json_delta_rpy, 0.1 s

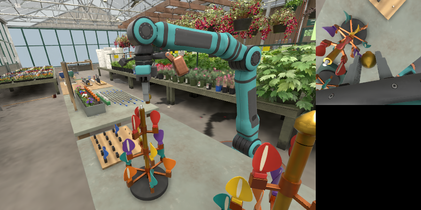R 669 -336 347, -1 0 -100, -84 -55 1, 30. Base. Camera 1072 18 509, -75 -56 -35, -58 81 -5

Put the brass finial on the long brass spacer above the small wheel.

{"arm": {"position": {"x": 17.4, "y": 9.4, "z": 14.1}, "rotation": {"roll": -0.3, "pitch": 0.0, "yaw": 0.5}, "grip": 0.00}}
